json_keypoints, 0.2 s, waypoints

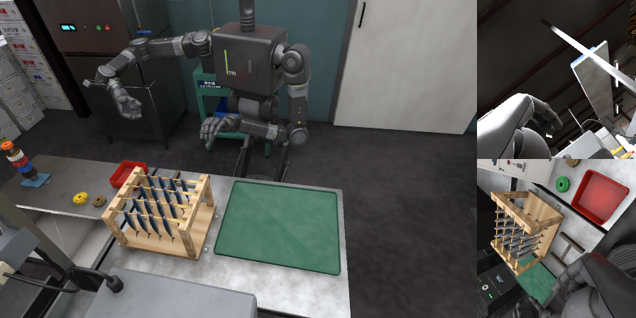R 446 -252 309, -4 100 5, 38 7 -92, 16, tips 15 25 124, 16 69 126, 6 43 74, -10 40 66, -22 40 59. L 423 44 242, 96 21 -19, -20 5 -98, 34, tips 15 -22 124, 21 -71 126, 4 -72 125, -13 -72 122, -27 -74 109. Base. Camera 1027 581 876, -61 -40 -68, -50 86 -7
{"right": {"points": [451.6, -372.0, 302.6, 439.4, -253.5, 325.9, 453.3, -251.1, 292.3], "thumb": [15.0, 24.5, 124.4], "index": [15.6, 68.7, 125.9], "middle": [6.1, 43.2, 74.1], "ring": [-9.8, 40.3, 66.2], "little": [-21.7, 39.6, 59.1]}, "left": {"points": [307.5, 18.6, 264.9, 417.2, 45.1, 215.9, 428.1, 42.6, 269.1], "thumb": [14.8, -22.0, 124.3], "index": [20.9, -71.3, 125.7], "middle": [3.8, -71.6, 125.1], "ring": [-12.7, -72.1, 121.7], "little": [-27.1, -73.5, 109.4]}, "base": [0.0, 0.0, 0.000]}

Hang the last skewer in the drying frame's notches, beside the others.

{"done": true}
